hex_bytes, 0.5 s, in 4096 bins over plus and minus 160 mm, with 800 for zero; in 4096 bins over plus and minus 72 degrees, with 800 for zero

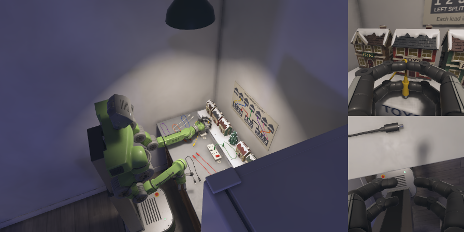R -47 1483 768, 0 100 0, 18 0 -98, 25, tips 18 -21 131, 18 20 130, -18 21 130, -18 -21 130. L 219 1431 1339, 81 3 58, 58 1 -82, 0, tips 19 6 131, 18 -6 131, -18 -10 129, -18 10 129. Base. Camera 1532, -5 71 70, 100 7 0

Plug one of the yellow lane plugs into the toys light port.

7F08077FA800800800CD78008008008008008008008008008008008006B38027DA7FE7AE7F8FFF8008008008008008008008008008007FD80D800800800
